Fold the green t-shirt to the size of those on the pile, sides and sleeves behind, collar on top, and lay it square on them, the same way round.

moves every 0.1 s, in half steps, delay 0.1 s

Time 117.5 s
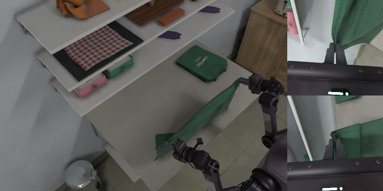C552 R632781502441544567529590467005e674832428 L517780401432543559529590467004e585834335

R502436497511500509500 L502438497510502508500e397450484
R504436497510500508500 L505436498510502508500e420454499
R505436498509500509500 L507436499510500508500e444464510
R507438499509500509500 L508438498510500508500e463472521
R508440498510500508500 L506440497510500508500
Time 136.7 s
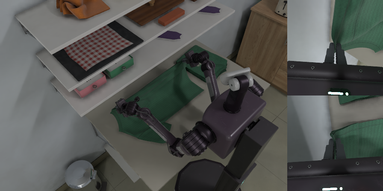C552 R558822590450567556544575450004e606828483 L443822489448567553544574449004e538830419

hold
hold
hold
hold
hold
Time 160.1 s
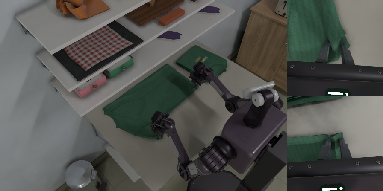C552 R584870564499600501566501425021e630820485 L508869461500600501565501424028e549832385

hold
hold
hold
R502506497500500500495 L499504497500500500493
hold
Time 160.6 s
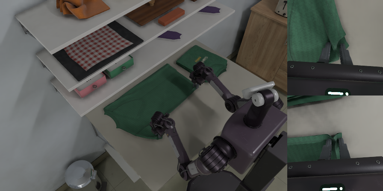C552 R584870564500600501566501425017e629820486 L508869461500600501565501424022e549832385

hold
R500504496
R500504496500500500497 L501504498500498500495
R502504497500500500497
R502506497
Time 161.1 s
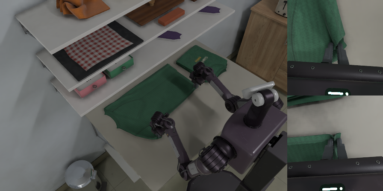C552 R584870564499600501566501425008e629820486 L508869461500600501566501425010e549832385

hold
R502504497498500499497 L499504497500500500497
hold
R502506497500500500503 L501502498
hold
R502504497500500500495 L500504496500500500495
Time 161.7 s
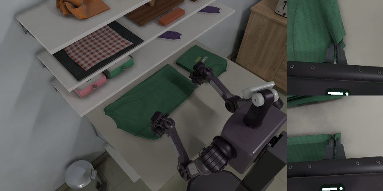C552 R584870564499600501566501425004e630820486 L508869461500600501566501425005e549832385

hold
L501502498
R502504497498500499500
L499504497
hold
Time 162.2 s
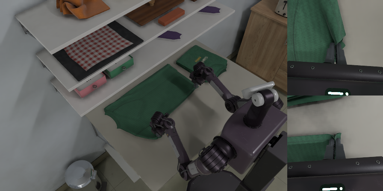C552 R584870564499600501566501425003e629820486 L508869461500600501566501425003e549832385

hold
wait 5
R506500490503500502500 L506498490503500506500
R512496482505500503500 L511494483507500508500
R521492475506500506500 L519492478508500507500
R523492474506500506500 L521490475508500507500
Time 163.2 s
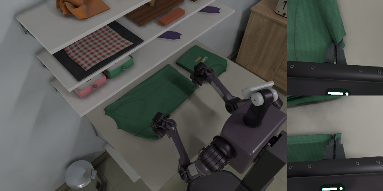C552 R585869562498600503566504425003e631822483 L509869460497600504565505425003e550833381

R522494473504500505500 L522492473506500506500
R522498473505500503500 L523498471504500505500
R524500470505500503500 L523500471504500505500
R526498466504500505500 L525498468504500505500
R528498465506500506500 L528498465505500503500
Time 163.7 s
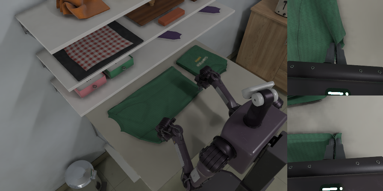C552 R591868555493599508565511425003e635829472 L515867453491599509565513425003e553834369

R528500465506500506500 L528498465505500503500
R530500466 L529498464504500505500
R529498464503500502500 L529498464503500504500
R531498465505500503500 L531500465503500502500
R529500464 L531500465
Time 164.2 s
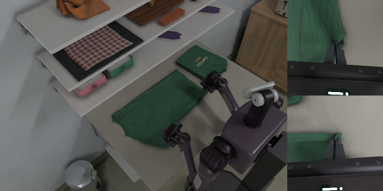C552 R600868545489598513565517426003e640834456 L524867442488598514565518426003e556833353

R531500465503500504500 L529500464501500503500
R528500465 L528500465501500503500
R527500467502500501500 L527498467
R526498469 L526498469502500501500
R525500471 L525500471
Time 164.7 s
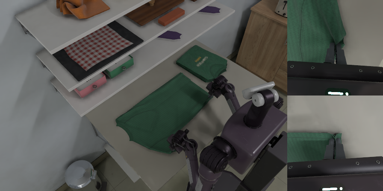C552 R608868536487598515564520426003e641835444 L532867433486598515564520426003e557829341

R522500473 L523500474
R513500484 L513500484
hold
hold
hold
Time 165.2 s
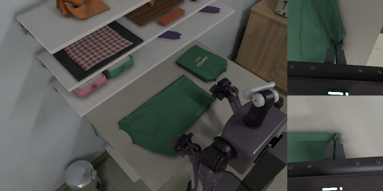C552 R612868531487598515564520426003e642835440 L536867429486598515564521426003e557827337

hold
hold
hold
Re510502499
hold
R501496498502500501500e512502500 L500494500502500501500
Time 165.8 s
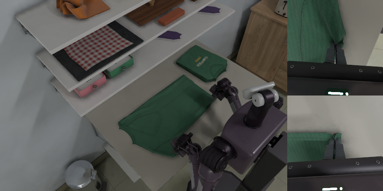C552 R612868532487598515564520426003e642835440 L536867429486598515564521426003e556827337

R500492500503500502500e510500499 L496480503509500505500
R501486503503500504500e503500499 L493466508513500510500
R499482502503500504500e496500500 L492460510514500512500
R498484503505500503500 L489458512514500512500
R498484503505500503500 L486458513514500512500
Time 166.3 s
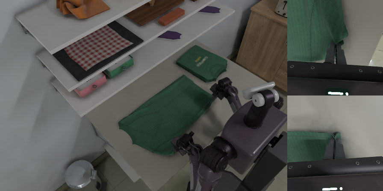C552 R611865532485597517564523427003e643835439 L534860431479595524562532429003e553825334

R498482503503500504500 L487458516514502512500
R497482505503500504500 L487458516513502510500
R497484505503500502500 L484458516513500510500
R497484505503500502500e505500507 L482462520510498510500
R496484507e504500509 L481464522508500507500
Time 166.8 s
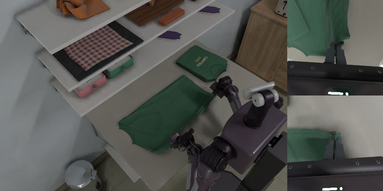C552 R610860534482596521563527427003e642835440 L529847436469588536558547434003e542821334

R495486509e500500512 L480468523505500503500
R495488509502500501500e497502514 L481474526503500502500
R495488509e496502516 L475476529
R492488510500500500500e497500519 L471476532
R490488513 L470476534498500499500
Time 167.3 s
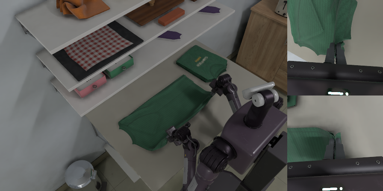C552 R608857536482596521563528428003e641835443 L523841443468587538557550435003e542825341

R490490513 L468478537
R490490513498500499500 L466480541498500499500
R488490514 L466482541497500498500
R488492514498500499500 L464486540497500498500
R490494515498500499500 L464490540497500496500
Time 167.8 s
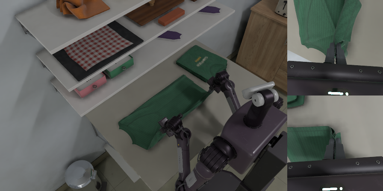C552 R605855540483596520563526427003e640835449 L513836454469588535558547433003e542830359

R490496513498500499500 L467492539497500496500
R489496512499500497500 L468496537497500498500
R490500510497500496500 L467504539495500497500
R489502512497500498500 L467510539492500493500
R488504514497500498500 L467516539491500491500
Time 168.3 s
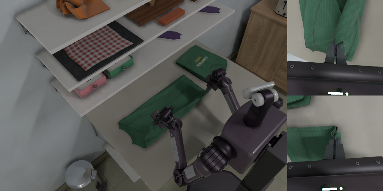C552 R602855544485597517564523427003e639834456 L503836466473591531560541431003e541830376

R489506512496500495500 L468520537490500492500
R492506510496500495500 L470524534490500492500
R492506510496500495500 L474526531490500492500
R494508506496500495500 L475526529490500492500
R495508504495500497500 L477526526490500492500
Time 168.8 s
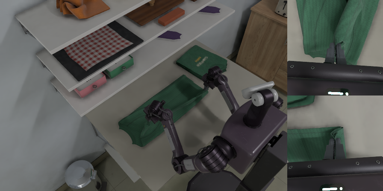C552 R598857548489599513565516426003e638833462 L494843476481596521563528427003e541827392

R497508501495500497500 L482528520491500491500
R500510500496500495500 L487530516491500491500
R501510498496500495500 L488530514492500493500
R500510496496500495500 L489530512492500493500
R502512497496500495500 L491534509492500493500
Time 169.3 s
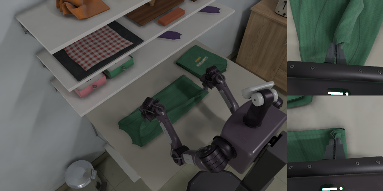C552 R598860549493599508565510425003e638832465 L489851482489599513565516425003e541822403

R503514495495500497500 L492536510492500493500
R503514495495500497500 L493536508492500493500
R501512494496500495500 L495532504494500494500
R504512493496500495500 L496532503494500494500
R504510493 L499528502496500495500
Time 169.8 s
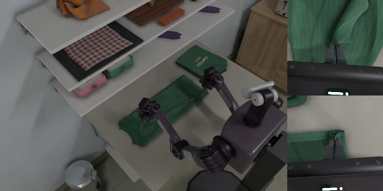C552 R598865548497600503566504425003e638831467 L487862485496600505565507425003e541818409

R503506495498500499500 L500514500498500499500
L499502497
hold
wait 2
R499498497500500500514 L500500496498500499514
R499498497500500500532 L500500496498500499534
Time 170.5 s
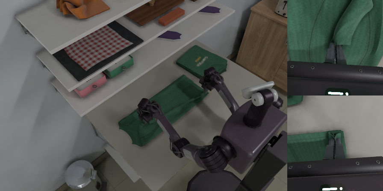C552 R599866547498600502566503425003e638832467 L487865485497600504565505424003e541817412

hold
hold
hold
hold
hold
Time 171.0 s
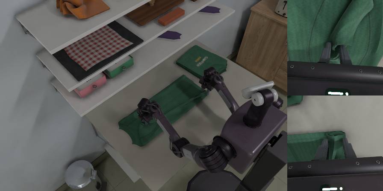C552 R599866547498600502566502425035e638832467 L487865485498600503565504424027e540817412

R501498498500500500513 L501498498500500500517
hold
hold
hold
hold
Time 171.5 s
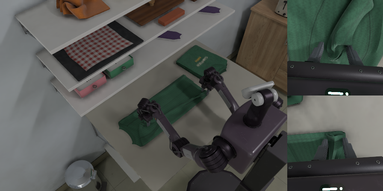C552 R599866547498600501566502425035e638831467 L487865485498600503565503424054e540816412

hold
L499498497502500501506
hold
hold
R502498497500500500503
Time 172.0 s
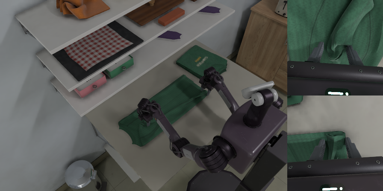C552 R599866547498600502566502425048e638831467 L487865485497600503565504424054e541817412

hold
R499498497 L502498497
hold
hold
hold
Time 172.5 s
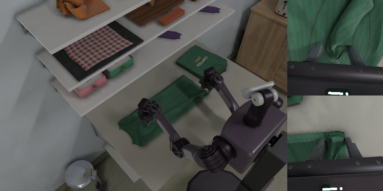C552 R599866547498600501566502425051e638831467 L487865485497600503565504424060e541817412

hold
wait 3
R501498498
R496498503 L495500504
R493498508 L492500510
R490500510 L490498513502498501500
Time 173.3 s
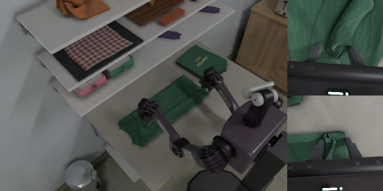C552 R598866548498600501566502425051e638831467 L486865486497600503565504424060e540816412

R490500510 L490498515
R490498510 L489498517503500502500
R490498510 L489498517
R489498512 L489500517503500504500
R488498514 L486498517
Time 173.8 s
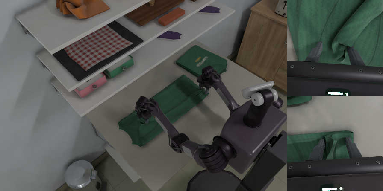C552 R595866551498600501566502425051e636830471 L483865491496600505566506425060e539812417

R488498514 L486498517502500501500
R487498511 L488496518503500502500
R487498511 L489498517
R489496512 L487498516503500502500
R489496512 L487496516503500502500
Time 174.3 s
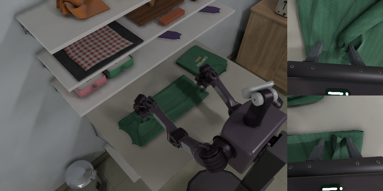C552 R592866555498600501566502425051e634827475 L479865496494600506566509425060e537805422

R489496512 L490496515503500504500
R490498510 L490496515
R490498510 L490498513502500501500
R490498510 L491496511503500502500
R492498507 L493496508
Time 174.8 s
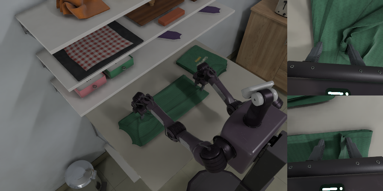C552 R588866560498600501566502425051e632824480 L475865502492599508566511425060e533795427

R495496502 L496496503
hold
hold
L505496491
hold
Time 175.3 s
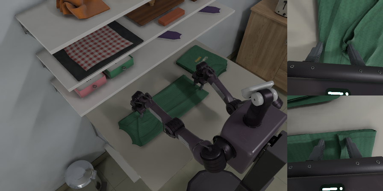C552 R587866561498600501566502425051e631824481 L474865504492599509566512426060e532791428

hold
hold
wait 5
R501486498503500502500 L502472492506500506497
R500472500505500503497 L502446492512502511500
R499466497505500503500 L510446487512506511500
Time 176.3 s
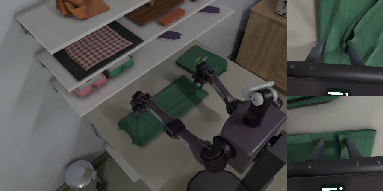C552 R587865561497600503566504425051e632824480 L474861504489599513565517426060e536800425

R499468497505500503500 L514454483509508512495
R499478497505498503500 L524464472507514513500
R498484499505494503500 L536470468504518514500
R500488500504492500500 L543480469505520512500
R501490498504490497500 L542488470503524511497
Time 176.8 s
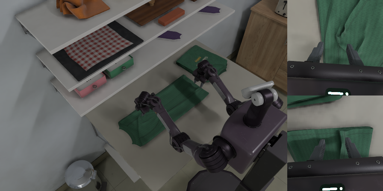C552 R587859561495600507567509426048e631825479 L480851499480596522554529421055e541814416

R500492496504488497500 L541494472500526509500
R497492496504488497497 L540496474498526508500
R496492495504488497500 L541498475498528508500
R495492493504488497500 L541498475498530508497
R493492492505488496500 L544496474498530508500
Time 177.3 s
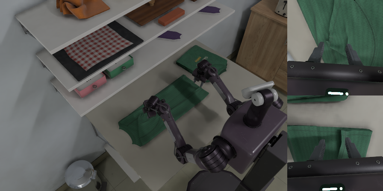C552 R586856561496599510576510435045e632825479 L492849492478593528527534410049e547826402

R493492492505486496500 L546496475498530508500
R493492492504486497500 L545498477498530508500
R490494490504486497500 L545498477498530508497
R490494490504486497500 L546498475497530510500
R489492487504486497497 L546496475497532510500
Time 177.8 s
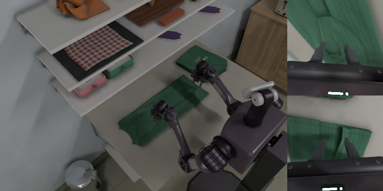C552 R584855559498599513583509445045e632825478 L504849486479592532500533406046e552830393

R487492486505486496500 L547496478498532508500
R485494485505486496500 L547498481498532508497
R485494485504486497500 L547498481497532510500
R484494484505486498500 L546498482497532510500
R482494483506486497500 L546498482498532508500
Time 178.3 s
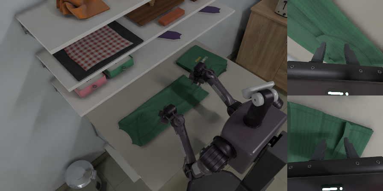C552 R580854556499599517590508458042e632826477 L517848481481591536468529410043e557834384

R482496483505486496500 L545498484498532508497
R482496483504486497500 L546498487500532509500
R481496480504486497500 L545498489500532509500
R478496478504486497500 L544498488497532510500
R478494478504486497500 L543498489497532510500
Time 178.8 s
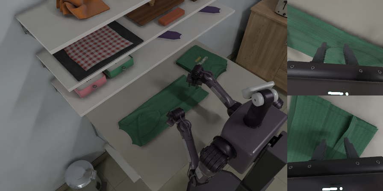C552 R575853551499598521595507471042e633827476 L530848477485590540439523424040e562836377

R478496478505486496500 L541498493498530508500
R478496478505486496500 L541498493498530508500
R477496480504486497500 L540498495498530508500
R476496477504488497500 L537500495498528508500e506500497
R476498477504488497500 L535500499498528508500e505500498
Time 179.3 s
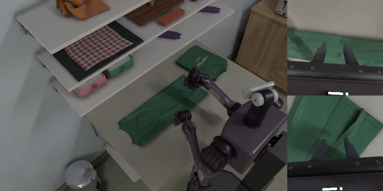C552 R568852545499597525599505485042e632827475 L542847476489590542416514448040e566836372

R476498477504488497500 L534498501498528508500
R476496477504488497500 L533498502499526506500
R476496477503488499500 L531498501499524506500
R478498478503490499500 L529498502499524506500
R478498478504490497500 L526500503499524506500
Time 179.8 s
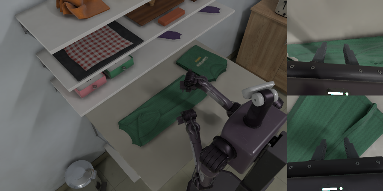C552 R562852540498596528600503496042e631827475 L550847476493590542406508468040e568836372

R478498478504490497500 L525500505499522506500
R479498479501490498500 L524498506499520506500
R480498482501492498500 L522498505499518506500
R482498483503494499500 L518500505500516504500
R491498488503496499500 L511500501499510502500
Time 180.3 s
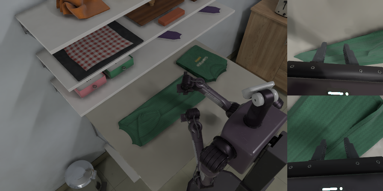C552 R555852534498595530600501506042e630826475 L558847478496591542401501490040e570836374

L505498498
hold
hold
hold
B500497502
B499491505
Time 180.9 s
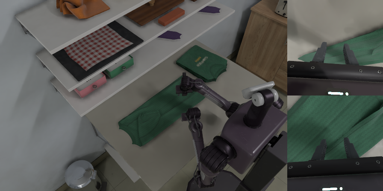C552 R554852533498595531600500507042e630826475 L558847479497591542400501493040e571836375

B499484509
B499478513
B499472517
B499467520
B499462523
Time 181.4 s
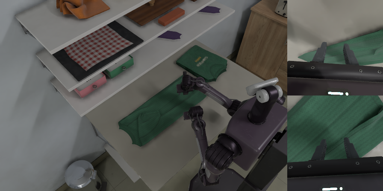C552 R556852537496595531599500512042e636826484 L563847483496591542401501488040e582836380

B499457526
B499452529
B499448531
B499444533
B498441535
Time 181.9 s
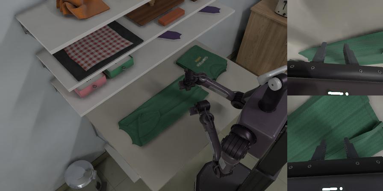C552 R560852546493595531598500521042e643826499 L572847492492591541402501478040e599836391

B498439537
B499437538
B499435539
R500500500 B499434540
B499434539
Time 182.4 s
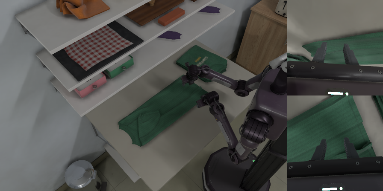C552 R564852559489595529594500535042e653826525 L584847507486591539407501464040e625836411

B499434539
B499436539
B499438538
B499440536
B499442535
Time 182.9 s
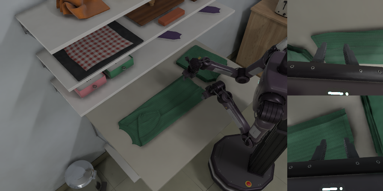C552 R566852573484595527587500549042e659826553 L594847526480591536413500451040e649836436

B499445533
B499449530
B499454528
B499459525
B498464522
